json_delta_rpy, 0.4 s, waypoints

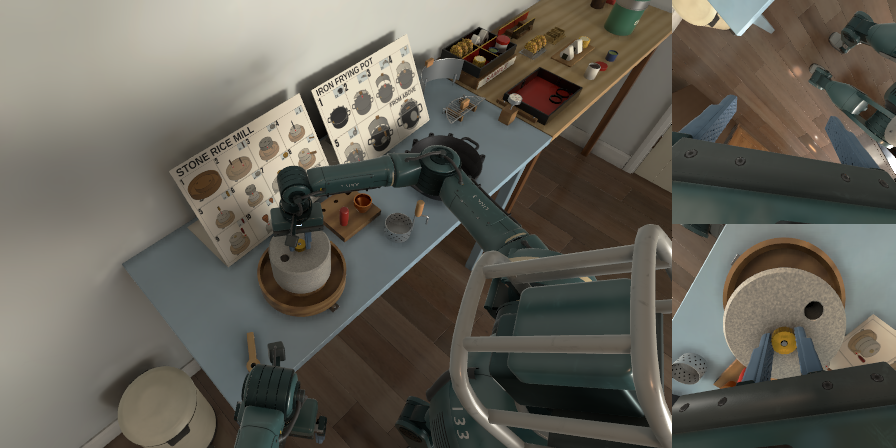R 543 -236 160, 0 0 -100, 81 59 0, 27. L 359 147 233, 0 1 -100, -95 -31 0, 110. Base. Camera 214 267 1032, 25 -55 -80, -90 -44 1

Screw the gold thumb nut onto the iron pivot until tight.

{"right": {"position": {"x": 0.9, "y": -0.7, "z": 0.0}, "rotation": {"roll": -0.2, "pitch": -0.3, "yaw": -20.5}, "grip": 0.21}, "left": {"position": {"x": 0.1, "y": -0.1, "z": -0.1}}}
